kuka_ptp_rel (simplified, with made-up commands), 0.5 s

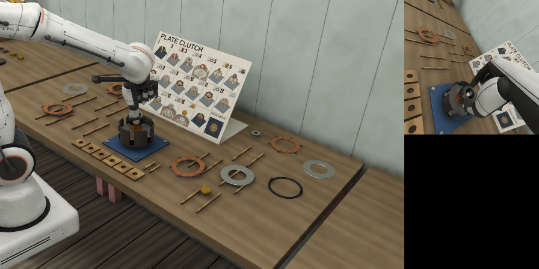R joints 15 -12 129 34 60 -113, 494 36 116, 12 4 -99, 62 78 11, 25, tips 21 35 176, 22 98 178, 9 64 89, -14 61 80, -31 59 73. Torso joints 391. Base. Camera -289 -957 802, 64 57 -51, 70 -71 7

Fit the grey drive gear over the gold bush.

PTP_REL {A1 -1.69, A2 3.52, A3 -4.02, A4 -6.36, A5 2.18, A6 6.49}
GRIP(10.1)
